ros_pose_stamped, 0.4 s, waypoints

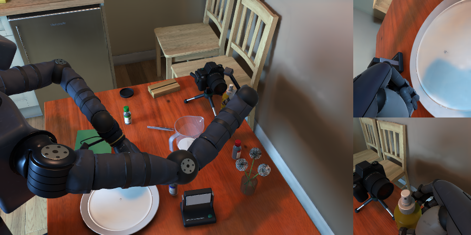R 756 -277 959, 5 63 -78, 100 -9 -1, 44, tips 16 18 124, 21 78 126, 4 77 125, -12 71 122, -27 88 110. L 360 -173 818, 37 -12 -92, 33 94 1, 0, tips 22 -44 81, 17 -47 124, 7 -43 75, -10 -40 66, -23 -39 60. Base. Camera -116 -786 1782, 55 49 -68, 66 -75 -1
right_pose: {position: {x: 0.7558, y: -0.2766, z: 0.9587}, orientation: {x: -0.698, y: -0.634, z: -0.241, w: 0.229}}
right_gripper: {position: 0.0440}
right_thumb: {thumb_x: 0.0159, thumb_y: 0.0182, thumb_z: 0.1243}
right_index: {index_x: 0.0210, index_y: 0.0777, index_z: 0.1255}
right_middle: {middle_x: 0.0040, middle_y: 0.0768, middle_z: 0.1254}
right_ring: {ring_x: -0.0122, ring_y: 0.0708, ring_z: 0.1215}
right_little: {little_x: -0.0270, little_y: 0.0877, little_z: 0.1097}
left_pose: {position: {x: 0.3601, y: -0.1729, z: 0.8184}, orientation: {x: 0.165, y: 0.966, z: -0.030, w: 0.195}}
left_gripper: {position: 0.0000}
left_thumb: {thumb_x: 0.0215, thumb_y: -0.0442, thumb_z: 0.0807}
left_index: {index_x: 0.0173, index_y: -0.0469, index_z: 0.1242}
left_middle: {middle_x: 0.0065, middle_y: -0.0435, middle_z: 0.0745}
left_ring: {ring_x: -0.0103, ring_y: -0.0400, ring_z: 0.0665}
left_little: {little_x: -0.0226, little_y: -0.0391, little_z: 0.0599}
base: {forward: 0.0000, left: 0.0000, turn_left: 0.000}

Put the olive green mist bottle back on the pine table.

right_pose: {position: {x: 0.7747, y: -0.3052, z: 0.8883}, orientation: {x: -0.777, y: -0.537, z: -0.272, w: 0.186}}
right_gripper: {position: 0.0290}
right_thumb: {thumb_x: 0.0189, thumb_y: 0.0523, thumb_z: 0.1142}
right_index: {index_x: 0.0201, index_y: 0.0573, index_z: 0.1211}
right_middle: {middle_x: 0.0044, middle_y: 0.0629, middle_z: 0.1216}
right_ring: {ring_x: -0.0122, ring_y: 0.0712, ring_z: 0.1216}
right_little: {little_x: -0.0270, little_y: 0.0886, little_z: 0.1097}
left_pose: {position: {x: 0.3598, y: -0.1730, z: 0.8185}, orientation: {x: 0.165, y: 0.966, z: -0.030, w: 0.195}}
left_thumb: {thumb_x: 0.0222, thumb_y: -0.0446, thumb_z: 0.0808}
left_index: {index_x: 0.0169, index_y: -0.0477, index_z: 0.1244}
left_middle: {middle_x: 0.0057, middle_y: -0.0438, middle_z: 0.0752}
left_ring: {ring_x: -0.0097, ring_y: -0.0403, ring_z: 0.0672}
base: {forward: 0.0000, left: 0.0000, turn_left: 0.001}
